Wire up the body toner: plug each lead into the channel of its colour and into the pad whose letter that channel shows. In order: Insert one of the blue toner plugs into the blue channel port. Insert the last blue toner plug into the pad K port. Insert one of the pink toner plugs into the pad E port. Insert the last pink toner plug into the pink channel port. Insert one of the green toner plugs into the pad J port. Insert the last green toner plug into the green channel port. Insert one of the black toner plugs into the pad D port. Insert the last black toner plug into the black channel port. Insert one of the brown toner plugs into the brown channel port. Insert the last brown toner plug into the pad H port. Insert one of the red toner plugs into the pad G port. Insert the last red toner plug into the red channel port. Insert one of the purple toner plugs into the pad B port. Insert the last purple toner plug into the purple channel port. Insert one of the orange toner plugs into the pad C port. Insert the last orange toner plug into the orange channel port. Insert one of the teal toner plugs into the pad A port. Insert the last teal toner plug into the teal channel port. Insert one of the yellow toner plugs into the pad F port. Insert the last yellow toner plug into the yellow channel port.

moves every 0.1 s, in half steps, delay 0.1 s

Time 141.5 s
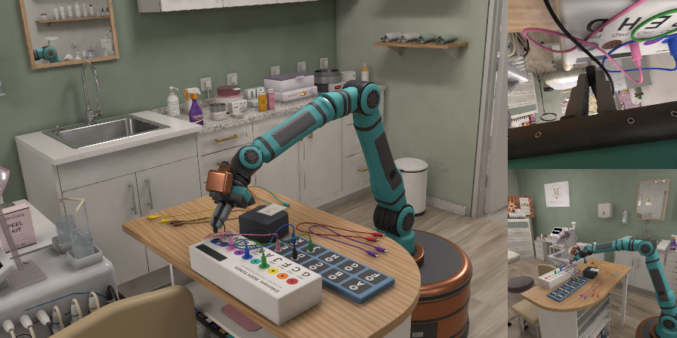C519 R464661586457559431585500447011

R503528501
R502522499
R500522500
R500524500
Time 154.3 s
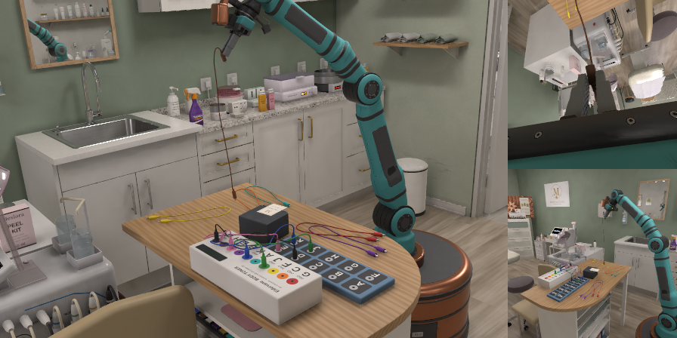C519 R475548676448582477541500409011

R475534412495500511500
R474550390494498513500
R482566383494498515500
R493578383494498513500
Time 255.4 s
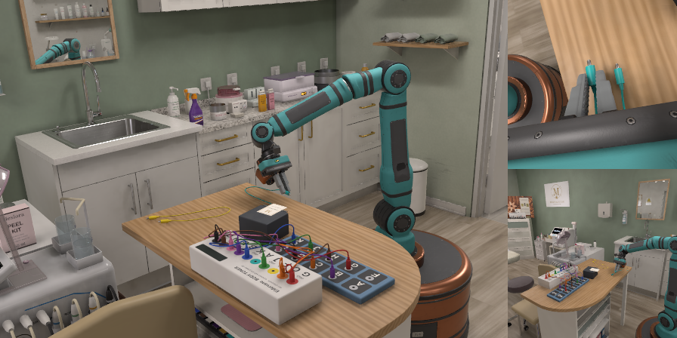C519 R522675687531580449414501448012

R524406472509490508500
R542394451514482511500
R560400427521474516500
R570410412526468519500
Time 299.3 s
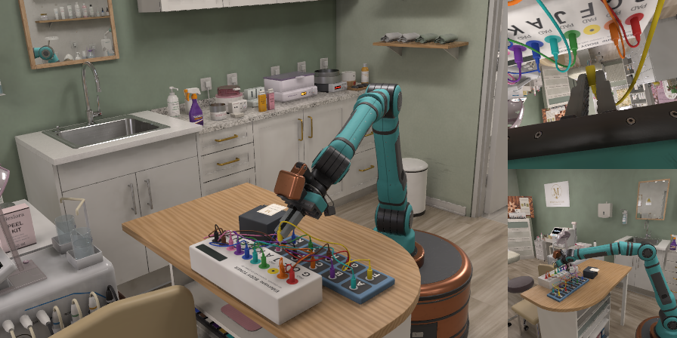C519 R507649545436559450562501422011

R473560463
R485566480
R493558492
R498546499
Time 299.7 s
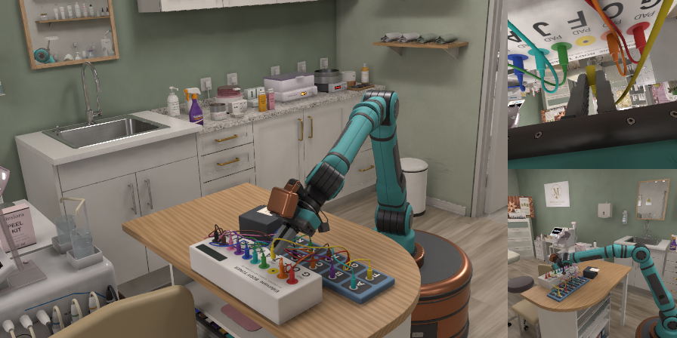C519 R503658538436558450562501422011

R500534503
R500526503
R499524502
R499522502502500497500
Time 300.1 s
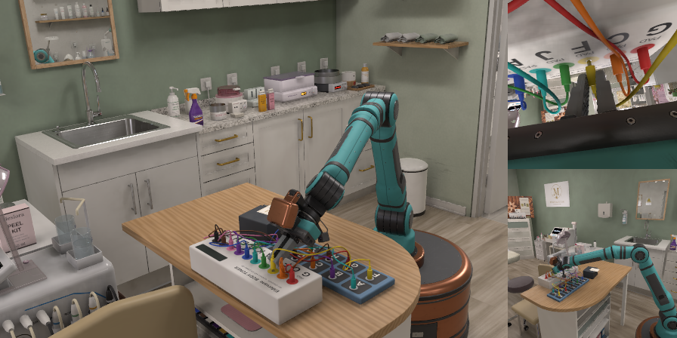C519 R503664538436558449562500422011

R497526500505500494500
R499524502
hold
R499520502
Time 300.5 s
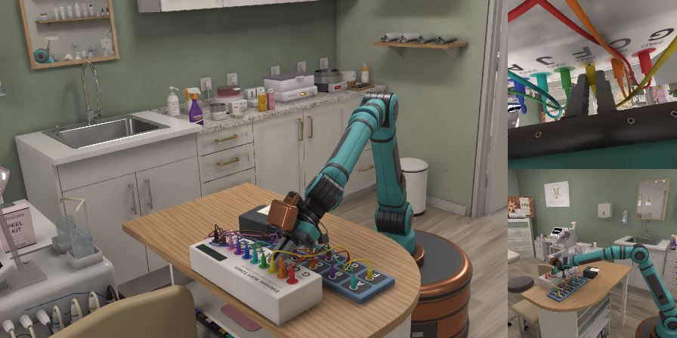C519 R503665538437559450562500422011

hold
hold
R499508502
R499502502502500497510
R499502502502500497508
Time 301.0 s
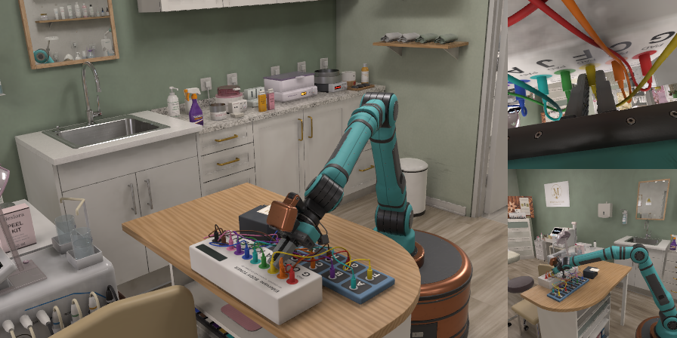C519 R503666538437559450562500422013

hold
hold
R503490505501500498500
R512478514502500497500
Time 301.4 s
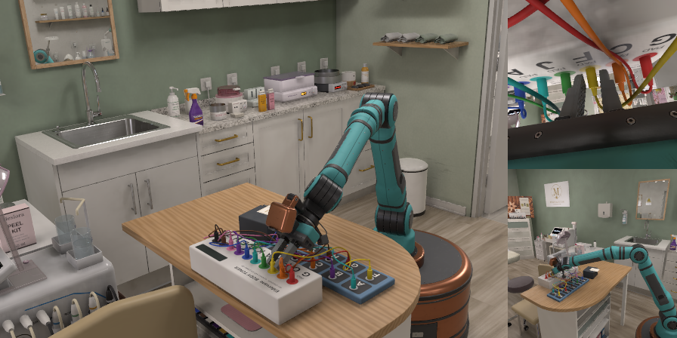C519 R502666538438560450562500422019

R522458527506500492500
R525432548515502481500
R526410564527502466531
R518400573538502451500
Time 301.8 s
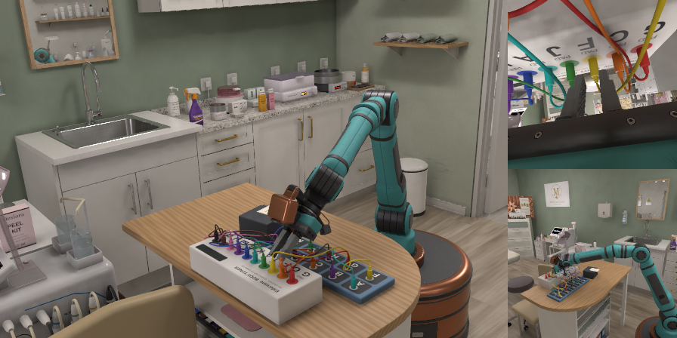C519 R505658544442568455562501421022

R512398575545500442500
R509402573545498439500
R507410566542498442500
R506424558535498451500
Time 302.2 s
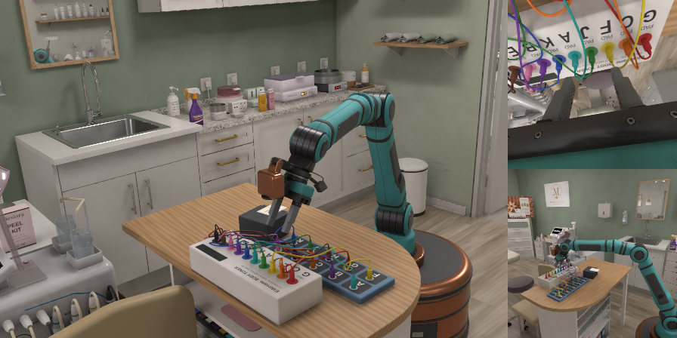C519 R507645553463588472562501421050

R504440546530498462500
R501462531
R501478518510500487500
hold
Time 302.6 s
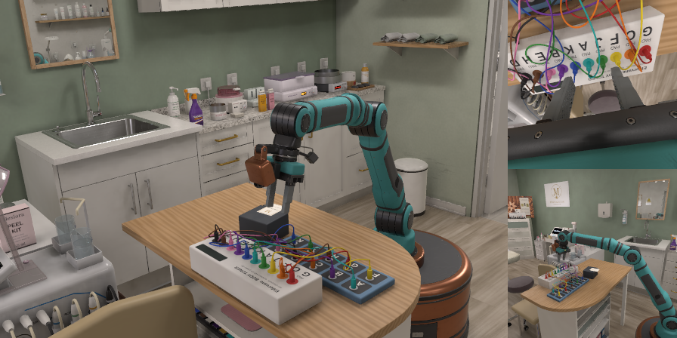C519 R507636560481597485563500422050

hold
hold
hold
hold
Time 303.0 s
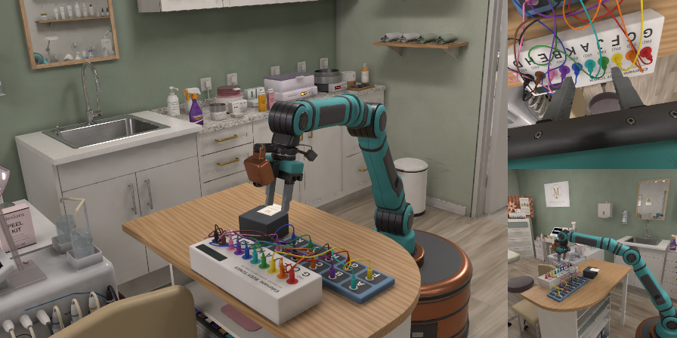C519 R508636560483597486562500422050

hold
hold
hold
hold
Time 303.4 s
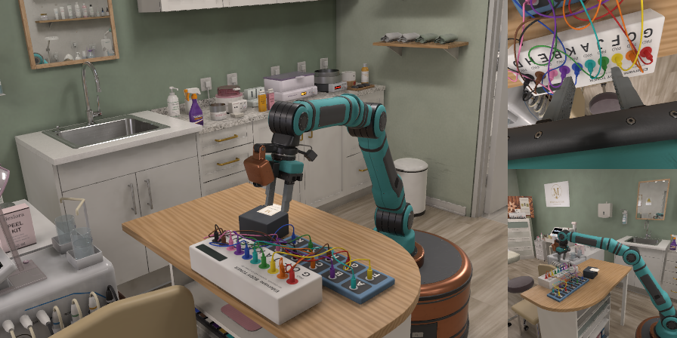C519 R508636560483597486562500422050

hold
hold
hold
hold
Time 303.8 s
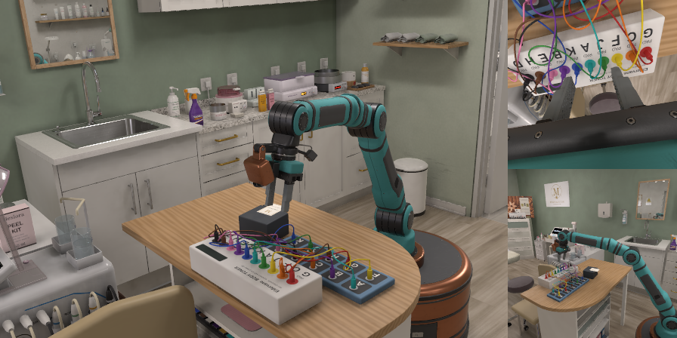C519 R508636560483597486562500422050

done
